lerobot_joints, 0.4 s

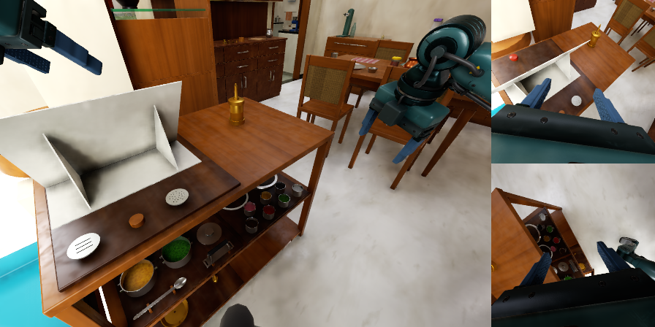R joints 87 57 -62 99 -100 106 104, 500 -324 197, 24 -5 -97, -90 -39 -20, 88. L joints 111 65 -64 118 -95 90 44, 459 258 374, 75 -14 -65, -17 -99 1, 81. Torso joints 299. Base. Camera 115 -3 441, 79 -3 -61, -3 -100 0
{"right_j1.pos": 86.6, "right_j2.pos": 57.1, "right_j3.pos": -62.4, "right_j4.pos": 98.6, "right_j5.pos": -99.7, "right_j6.pos": 105.8, "right_j7.pos": 104.5, "right_grip.pos": 80, "left_j1.pos": 110.5, "left_j2.pos": 64.6, "left_j3.pos": -63.7, "left_j4.pos": 117.7, "left_j5.pos": -95.5, "left_j6.pos": 89.5, "left_j7.pos": 43.9, "left_grip.pos": 73, "t1.pos": 299.1, "forward.pos": 0.0, "left.pos": 0.0, "turn_left.pos": 0.0}

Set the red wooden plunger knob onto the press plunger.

{"right_j1.pos": 86.6, "right_j2.pos": 57.0, "right_j3.pos": -62.4, "right_j4.pos": 98.6, "right_j5.pos": -99.7, "right_j6.pos": 105.8, "right_j7.pos": 104.5, "right_grip.pos": 80, "left_j1.pos": 110.5, "left_j2.pos": 64.7, "left_j3.pos": -63.7, "left_j4.pos": 117.7, "left_j5.pos": -95.4, "left_j6.pos": 89.5, "left_j7.pos": 43.9, "left_grip.pos": 73, "t1.pos": 299.1, "forward.pos": -21.4, "left.pos": 65.6, "turn_left.pos": -6.1}
